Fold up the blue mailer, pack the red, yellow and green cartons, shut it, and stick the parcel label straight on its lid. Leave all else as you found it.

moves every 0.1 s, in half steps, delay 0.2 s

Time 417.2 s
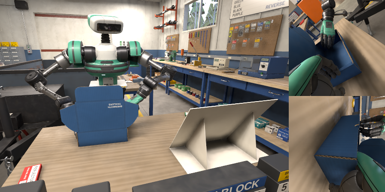C516 R423605431513572432598498517028t515524624i521567625m504568625r487568621l472571609e326547503 L482589452498600500596502528030t515475624i521430626m504430626r488430621l473428609e544538530

R493500497494500501500t500501500 Lm499500500
R495492497
R497484496
R498482498 Lm501501500
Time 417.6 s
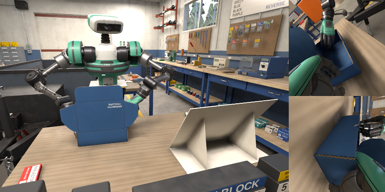C516 R422605431513572432598499517028t515525624i521568625m504568625r487568622l472571609e326547503 L482589452498600501596502528031t515475624i520430626m504430625r488430621l473428609e544539530

R498488500 Li501499500m501501500
R500494500
Li501501499
Li500502499
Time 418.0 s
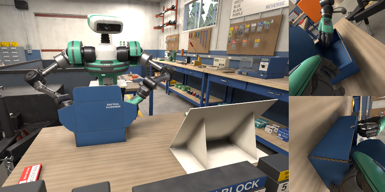C516 R422602430513571430598499517028t515525624i521568625m504568625r487568622l472571609e325546503 L482589452498600501596501528031t515475624i521428626m504430625r488430621l473428609e544539530

Li500503499
R496492501506500501500t500495500i500505500m500505500r500506500l500505500 L500494502t500505500i500497500m500495500r500495500l499495500
R492472502519500504500t500494500i500506500m500506500l500506500 L501486504t500511500i500490500m500489500r500489500l499489500
R489458504530500508500 L503480504t500514500i500486500m500486500r500487500l500488500
R487454505536500507500e498462470 L503480504r500490500
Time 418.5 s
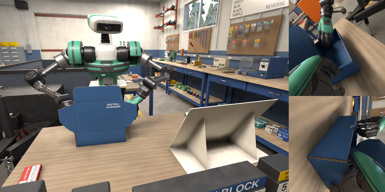C516 R421601430512573433599499517032t515523625i521571625m504571625r487571622l472574609e324543502 L482589452499600501596501528035t515478624i521428625m504428625r488428621l473425609e544538530

R489458504536500507500 L503482504
R489462504536500507500 L503482504l500497500
R489468506536500507500 L503482504
R489470504534500507500 L502482502
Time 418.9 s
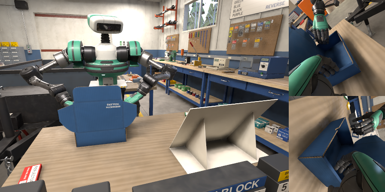C516 R418592432508588453599500517039t515520624i521574625m504574625r487574622l472577609e325537496 L483585453499600501596501528059t515490624i521416625m504416625r488416621l473415609e545537531

R491472504534500507500 L500484502
R491472504536500505500 L500486502
R491474504534500505500 L500488502
R490476502532500506500 L502490502
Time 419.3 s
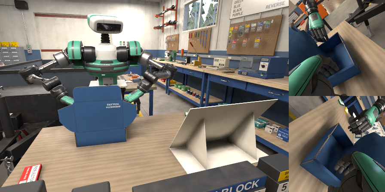C516 R416586434504597477599500517039t515520624i521574625m504574625r487574622l472577609e328537491 L483581453499600501596501528060t515490624i521416625m504416625r488416621l473413609e546536531

R492480502527500505500 L500492502
R496484503519500504500
R498490502511500504500 L500498502
R498496500504500501500
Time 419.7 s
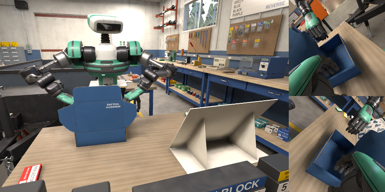C516 R414582435501600497598500517039t515520624i521574625m504574625r487574622l472577609e331536488 L483579454499600501596501528060t515490624i521416625m504416625r488416621l473413609e546535531

L500498500
hold
hold
hold
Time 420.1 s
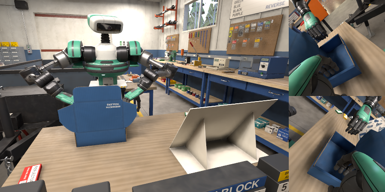C516 R414581435500600502598500517039t515520624i521574625m504574625r487574622l472577609e333536486 L483579454499600501596501528060t515490624i521416625m504416625r488416621l473413609e546535531

hold
R500500502 L500498502
L501498504
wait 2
L500500500
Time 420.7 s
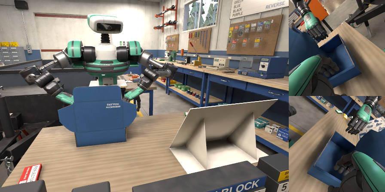C516 R414581436500600501598500517039t515520624i521574625m504574625r487574622l472577609e333536486 L483579454499600501596501528060t515490624i521416625m504416625r488416621l473413609e546535532

R498500500 L504500501500498500500t500502500i500498500m500498500r500498500l500499500
R490494502500506500500 L531502510500486500500t500507500i500493500m500493500r500493500l500495499
R480488502500514498500 L563502520500472500500i500494500l500495499
R476484503499520496500 L581502526500466500500
R478486503499520496500 L585502527500464500500
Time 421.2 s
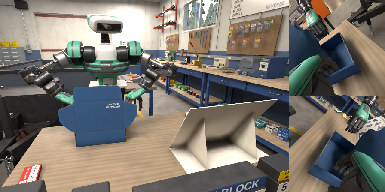C516 R412580436500600501599500513039t515520624i521574625m504574625r487574622l472577609e330535488 L490579456499600501593501538070t515496624i521410625m504410625r487410621l473408608e550533538

R480490502499520496500 L583504526500462500500
R480492500497522496500 L583504524500462500500
R478492501497522496500 L583504524502464500500
R478492501499522496500 L585504525502464500500
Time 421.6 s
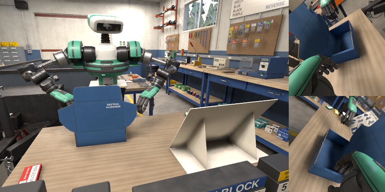C516 R408577436503600500600497499039t515520624i521574625m504574625r487574622l472577609e326533492 L505580460498600500581501559073t515497624i521409625m504409625r487409621l473407608e554529549

R478492503499522496500 L585504525500464498500
R478492503499522496500 L583504526500464498500
R478492503499522496500 L583504526500462500500
R478490501499522496500 L583504526502462500500
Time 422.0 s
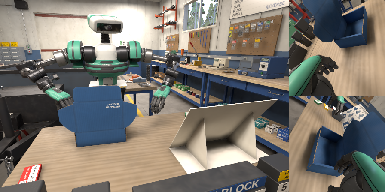C516 R403576436506600498598494481039t515520624i521574625m504574625r487574622l472577609e318527499 L525581466498600500560501580073t515497624i521409625m504409625r487409621l473407608e558518565

R478492503499522496500 L583504524502464498500
R480492502499522496500 L583504524500464498500
R480492502499522496500 L585504525500464500500
R478490503497522496500 L585502525500462500500
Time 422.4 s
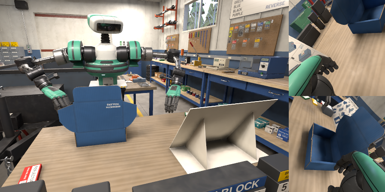C516 R399574436508600497594491467039t515520624i521574625m504574625r487574622l472577609e314523503 L541582471499600501539500592073t515497624i521409625m504409625r487409621l473407608e558511571

R478492503497522496500 L583504526500462500500
R478492503499522496500 L583504526502464498500
R478492503499522496500 L583504524502464498500
R478492501499522496500 L585502523500464500500e497492513
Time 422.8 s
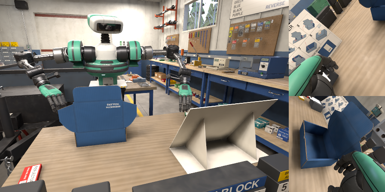C516 R394572437510599494587488452039t515520624i521574625m504574625r487574622l472577609e311515508 L559583476498600500512500599073t515497624i521409625m504409625r487409621l473407608e557504577

R480492500499520496500 L583502526500464500500
R482492502500518498500 L583502526500462498500
R484494501500516498500 L579504525502464498500
R486496503500514498500 L572504520500468500500
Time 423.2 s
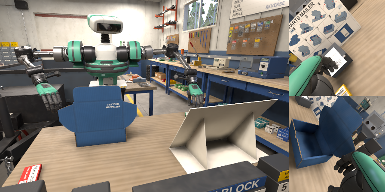C516 R390570437512599492578485440039t515520624i521574625m504574625r487574622l472577609e308507513 L576584481498600500485499599073t515497624i521409625m504409625r487409621l473407608e557501580

R490496500500510498500 L554502515500476500500
R494496499500506498500 L537502511500484498500
R496498501500504500500 L520500506502492498500
hold
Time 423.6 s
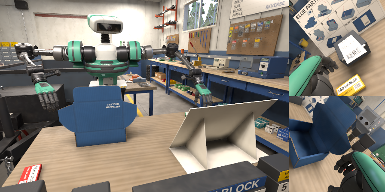C516 R387569437513599490572484433039t515520624i521574625m504574625r487574622l472577609e308502516 L591585485498600500464499593073t515497624i521409625m504409625r487409621l473407608e556501580

L500498500500500500500
hold
L500500500
L500504500t500497500i500503500m500502500r500503500l500502501
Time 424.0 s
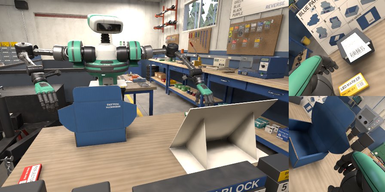C516 R387569437512599490571484432039t515520624i521574625m504574625r487574622l472577609e308502516 L592585485499600500462499593073t515497624i521409625m504409625r488409621l473407608e556501580

L500530498t500495500i500505500m500505500r500506500l500505501
L497560496t500495500i500506500
L497572496t500495500i500505500m500505500r500505500l500504500
L500568498t500498500i500502500m500501500
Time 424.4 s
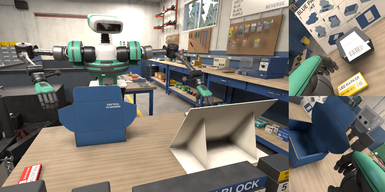C516 R387569437512599490572484432039t515520624i521574625m504574625r487574622l472577609e308502516 L591589485499600500463499593066t515494624i521413625m504412625r488413621l473412609e557502579

L500558500t500493500i500504500m500502500
L500550500t500499500i500501500m500501500
L500536500t500495500i500503500m500502500
L500524500t500502500i500499500
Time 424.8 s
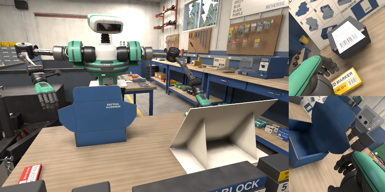C516 R387569437512599490572484432039t515520624i521574625m504574625r487574622l472577609e308502516 L591604485498600500462499593056t515488624i521418625m504415625r488416621l473414609e558510574

hold
hold
hold
L500500500t500498500i500503500m500502500r500502500l500503500
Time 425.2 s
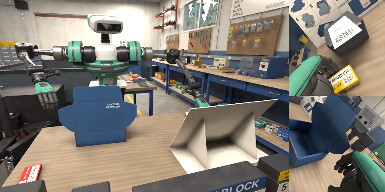C516 R387569437512599490572484432039t515520624i521574625m504574625r487574622l472577609e308502516 L591607485498600500462499593057t515489624i521417625m504417625r488416621l473414609e558512573

Lt500495500i500505500m500505500r500505500l500506500
Li500505500m500505500r500505500
Lt500495500i500505500m500505500r500505500l499506500
Lt500496500i500505500m500505500r500505500l500506500
Lt500496500i500505500m500505500r500505500l500506500
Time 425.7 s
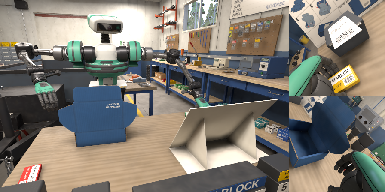C516 R387569437512599490572484432039t515520624i521574625m504574625r487574622l472577609e308502516 L591607485499600500462499593049t515485624i521422625m504421625r488421621l473420609e558512573

Lt500496500i500505500m500505500r500505500l500506500
Lt500501500i500499500m500505500r500505500l500505500
Lt500496500i500501500m500500499r500505500l500503500
Lt501490498i500504499m500500499r500500501l500501500
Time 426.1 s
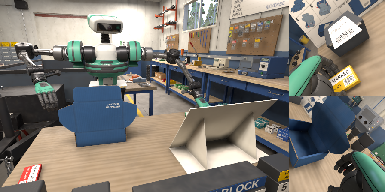C516 R387569437512599490572484432039t515520624i521574625m504574625r487574622l472577609e308502516 L591607485499600500462499593042t515484625i521426626m504427626r488427621l473428609e558512573

Lt501484497i499507499m500501499r500501500
Lm500503500
L500496500t500487498i500508499m500505500r500503499l500501500
L500482500t499488498m500505499
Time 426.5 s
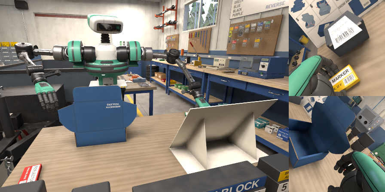C516 R387569437512599490572484432039t515520624i521574625m504574625r487574622l472577609e308502516 L591607485499600500462499593040t516481624i521426625m504426625r487427622l473429609e558512573

L500464500
L500444500t499487498
L498432500
L498426500
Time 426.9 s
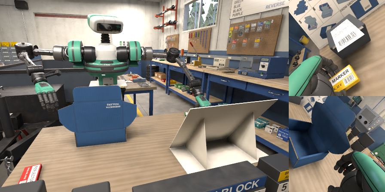C516 R387569437512599490572484432039t515520624i521574625m504574625r487574622l472577609e308502516 L591600485499600500462499593040t515482624i521427626m504427625r487428622l473430609e558508575

L498426500
L500440500
L500458500
L500480500
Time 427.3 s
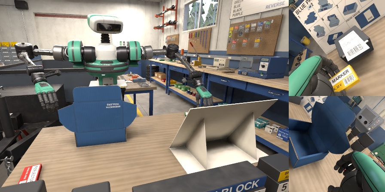C516 R387569437512599490572484432039t515520624i521574625m504574625r487574622l472577609e308502516 L591586485499600500462499593040t515482624i521427626m504427625r487428622l473430609e557501579

hold
hold
L459498490500514500500
L418496480500530500500
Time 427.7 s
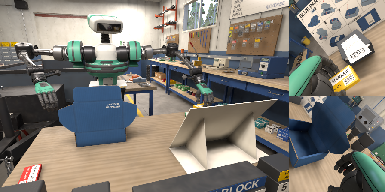C516 R387569437512599490572484432039t515520624i521574625m504574625r487574622l472577609e308502516 L591583485499600500462499593040t515482624i521427626m504427625r487428622l473430609e556500580

L399494476500538500500
L397494476500538500500
L397494476500538500500
L399494478500538500500
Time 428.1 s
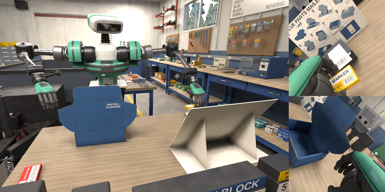C516 R387569437512599490572484432039t515520624i521574625m504574625r487574622l472577609e308502516 L575582481499600501483499598040t515482624i521427626m504427625r487428622l473430609e556499580

L401494478500538502500
L399496476500538502500
L399496476500538502500
L399494476498538500500
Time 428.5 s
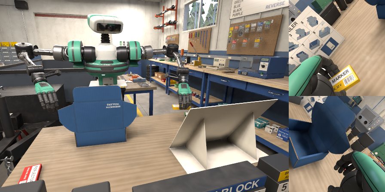C516 R387569437512599490572484432039t515520624i521574625m504574625r487574622l472577609e308502516 L554581476499600501510499599040t515482624i521427626m504427625r487428622l473430609e557501579

L399494476498538500500
L399494476500538502500
L399496478500538502500
L401496478500538502500
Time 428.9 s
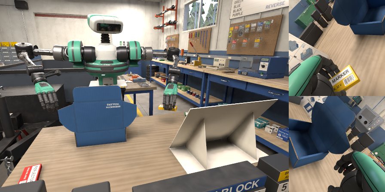C516 R387569437512599490572484432039t515520624i521574625m504574625r487574622l472577609e308502516 L532580471500600500538500593040t515482624i521427626m504427625r487428622l473430609e558508574

L401494478500538500500t498487498m500503500e497548446
L399494476498536500500
L399494476498536502500
L399496478500538502500
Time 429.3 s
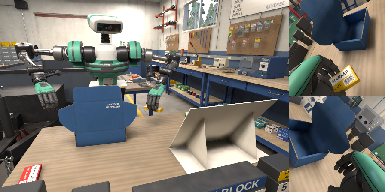C516 R387569437512599490572484432039t515520624i521574625m504574625r487574622l472577609e308502516 L511579467500600501562500578040t514482624i521427626m504427626r487428622l473430609e558519564

L401494476500538500500
L399494476500538500500
L399494478500538502500
L401494478498536502500
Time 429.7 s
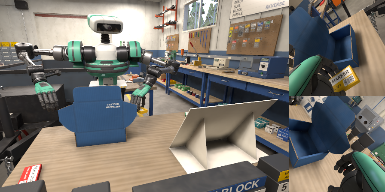C516 R387569437512599490572484432039t515520624i521574625m504574625r487574622l472577609e308502516 L490578461499600501581500558040t514482624i521427626m504427626r487427622l473430609e554530548

L404496473498534500500t501486498m500503499r501503499
L412498467498532500500e446516415
L429504451500526500500
L450516437500518500500
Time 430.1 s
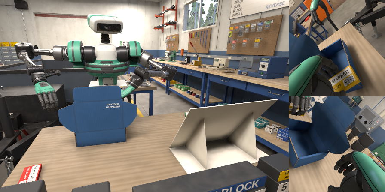C516 R387569437512599490572484432039t515520624i521574625m504574625r487574622l472577609e308502516 L467577455499600500595501532040t514482624i521427626m504427626r488427622l473430609e541539526

L470532433
L487548439
L498566460
L500578482
